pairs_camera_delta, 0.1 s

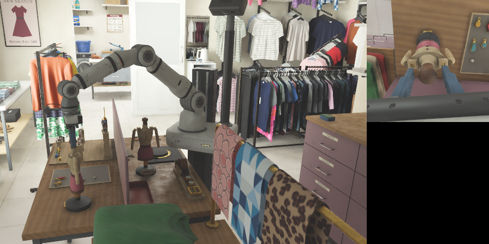R -466 82 1359, -1 96 28, -40 -27 88, 50. Base. Camera 786, 2 -96 -29

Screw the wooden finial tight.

position x=+0 y=+0 z=+0 rotation rx=+0.0 ry=+0.1 rz=+0.1 grip=-40 | base forward=+0 left=+0 turn_left=+0.0
